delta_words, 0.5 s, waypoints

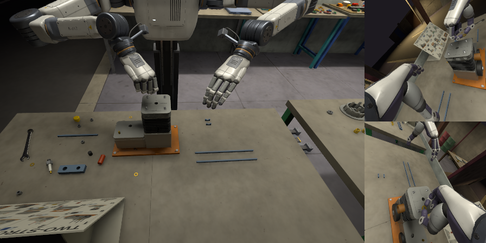R -108 379 502, 0 100 1, 76 1 -65, 2, tips 18 33 106, 18 58 108, 6 43 70, -10 41 62, -22 40 56. L 134 353 460, -11 98 -13, 64 18 75, 96, tips 15 19 119, 21 -112 121, 4 -112 122, -12 -113 118, -28 -111 98. Base. Camera 626, 3 72 69, 100 -5 0

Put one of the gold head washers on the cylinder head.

R down 18 tipaway 0 close 1t500501500i500498499m500500500r501500501l501500501 L left 1 away 1 tipaway 0t500500500i500500500r500500500l500500500 B500500500
